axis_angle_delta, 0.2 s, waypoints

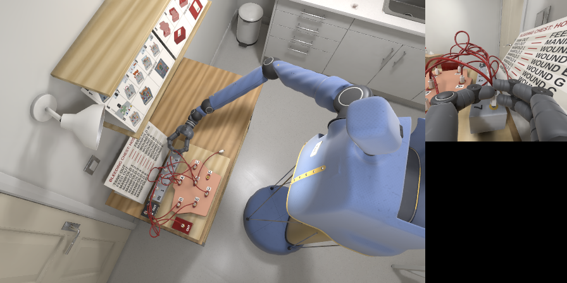R 819 5 917, 17 98 -12, 98 -17 -1, 0, tips 0 -14 159, 15 3 159, -15 11 161. Base. Camera 389 439 2438, 14 -35 -93, -93 -37 0

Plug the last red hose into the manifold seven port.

position: -0.2 0.0 -0.8; rotation: 0.99 0.14 -0.05 0.8; thumb: 0.0 1.2 -0.8; index: 0.0 -0.7 -0.5; middle: 0.0 -1.2 -0.6
base: 0.0 0.0 0.0
